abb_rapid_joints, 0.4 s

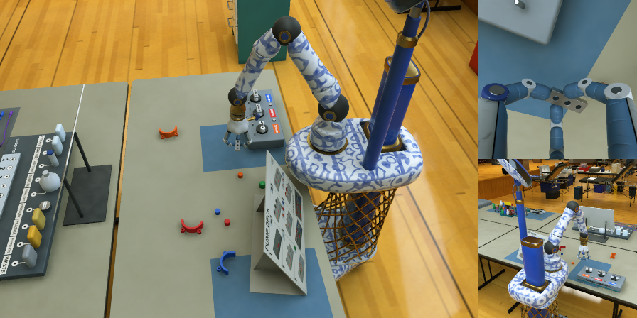R joints 30 30 12 127 -13 24 -87, 405 -115 884, 1 1 -100, 18 98 1, 21, tips 0 -18 131, 16 8 133, -17 8 133. Torso joints 579. Base. Camera 533 1178 2166, -7 -68 -73, -99 12 -1
MoveAbsJ [29.5,29.6,12.0,126.8,-13.0,24.0,-87.0], vmax, fine, tool0;
g_MoveTo 20.8;
Set_thumb [0.0,-18.4,131.3];
Set_index [16.3,8.0,132.9];
Set_middle [-16.7,8.1,132.8];
Set_torso [579.1];
Set_base [0.0,0.0,0.0];

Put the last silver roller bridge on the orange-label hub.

MoveAbsJ [51.0,22.8,14.2,134.1,-12.7,24.1,-113.3], vmax, fine, tool0;
g_MoveTo 6.3;
Set_thumb [0.0,-17.4,130.3];
Set_index [6.5,5.9,127.0];
Set_middle [-6.7,5.8,127.6];
Set_base [0.0,0.2,0.0];
